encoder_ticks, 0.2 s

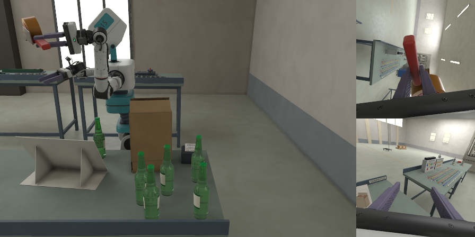R joints 81 9 -73 117 19 -77 68, 501 150 1207, 80 55 -24, 57 -82 0, 88. L joints 91 85 6 72 77 -99 86, 306 683 1492, 99 7 -9, 7 26 96, 22. Torso joints 395. Base. Camera -150 1970 1592, -11 -93 -34, -99 11 1
2971,2153,1222,3379,2261,1166,2817,88,3086,3015,2116,2869,2927,922,3024,22,395,0,0,2048

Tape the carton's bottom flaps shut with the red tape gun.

2970,2155,1222,3381,2261,1167,2818,88,3153,2957,2053,2926,2924,946,3035,0,395,0,0,2048
